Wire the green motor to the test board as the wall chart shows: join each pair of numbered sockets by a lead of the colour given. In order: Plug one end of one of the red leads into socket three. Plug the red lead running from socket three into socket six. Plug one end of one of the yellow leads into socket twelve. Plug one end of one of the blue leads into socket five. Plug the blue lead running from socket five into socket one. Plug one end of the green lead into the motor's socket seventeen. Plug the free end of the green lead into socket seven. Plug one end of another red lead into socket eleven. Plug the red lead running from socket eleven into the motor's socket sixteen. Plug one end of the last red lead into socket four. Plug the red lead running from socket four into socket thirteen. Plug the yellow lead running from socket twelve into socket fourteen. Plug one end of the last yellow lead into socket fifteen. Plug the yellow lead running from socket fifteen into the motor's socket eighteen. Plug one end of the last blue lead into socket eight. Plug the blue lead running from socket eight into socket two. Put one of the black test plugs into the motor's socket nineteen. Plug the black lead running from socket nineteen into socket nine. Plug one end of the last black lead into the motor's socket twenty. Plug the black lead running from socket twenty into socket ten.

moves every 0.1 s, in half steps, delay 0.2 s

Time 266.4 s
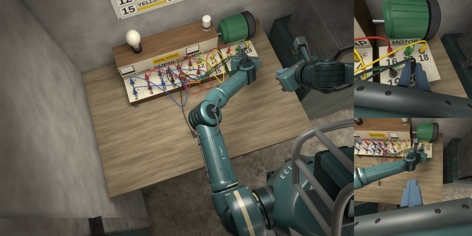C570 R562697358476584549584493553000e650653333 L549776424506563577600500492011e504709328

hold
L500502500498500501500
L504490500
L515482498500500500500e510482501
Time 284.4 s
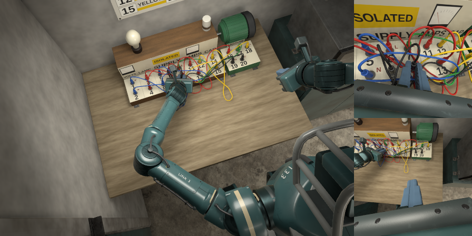C570 R562697358476584549584493553000e650653333 L481780402507567574600499492011e459712296

L500500500501500502500
hold
hold
L498500501
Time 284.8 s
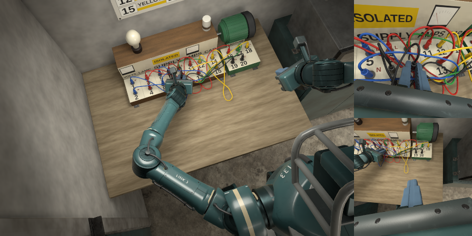C570 R561698359476584549584493553000e650653333 L481780402507564576600500492011e458714294

hold
hold
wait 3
L497500502
hold
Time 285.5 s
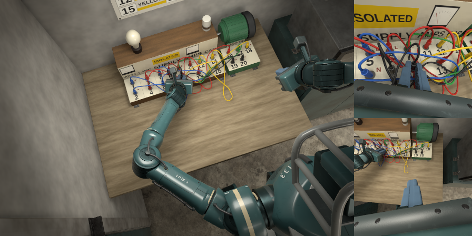C570 R561697359476584549584493553000e650653333 L481780402507564576600500491011e458714294

hold
L498502501500500500510
L498504501500500500513
hold
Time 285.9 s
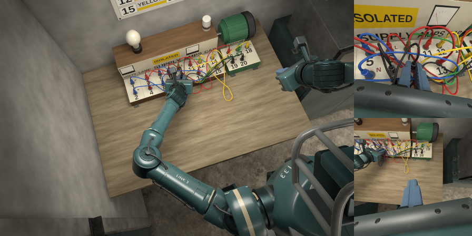C570 R562697359476584549584493553000e650653333 L481780402507564576600499491011e458714294

hold
hold
L502504496
L502496487
L500480472
